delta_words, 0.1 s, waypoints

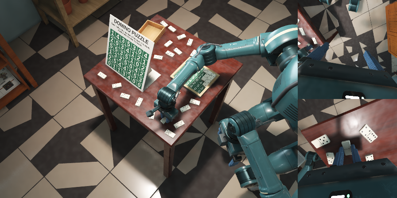R 31 1143 557, 0 100 0, -68 0 73, 23. L 239 919 325, 0 100 0, 18 0 -98, 110. Base. Camera 1879, -4 86 50, 100 4 0

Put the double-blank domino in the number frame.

R right 1 up 9 away 1 ccw 1 close 7 B500499500
